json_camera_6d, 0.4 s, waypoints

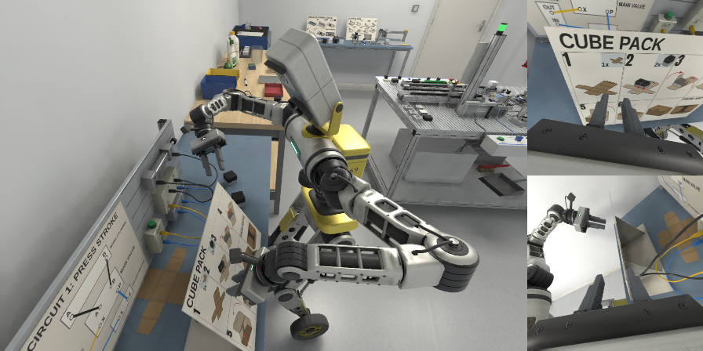R -158 -19 862, 29 91 -29, -88 37 31, 40. L -71 268 648, -61 49 62, 30 -59 75, 24. Base. Camera 834, 2 -78 -62
{"right": {"position": [-0.158, -0.019, 0.862], "rotation": [-0.388, -0.165, -0.907, -0.876, 0.373, 0.307], "gripper": 0.040}, "left": {"position": [-0.071, 0.268, 0.648], "rotation": [-0.739, -0.641, -0.210, 0.296, -0.588, 0.752], "gripper": 0.024}, "base": [0.000, 0.000, 0.000]}

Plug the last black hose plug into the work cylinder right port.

{"right": {"position": [-0.111, -0.031, 0.791], "rotation": [-0.392, -0.166, -0.905, -0.877, 0.363, 0.314], "gripper": 0.040}, "left": {"position": [-0.071, 0.269, 0.648], "rotation": [-0.739, -0.640, -0.210, 0.296, -0.589, 0.752], "gripper": 0.024}, "base": [0.000, 0.000, 0.000]}
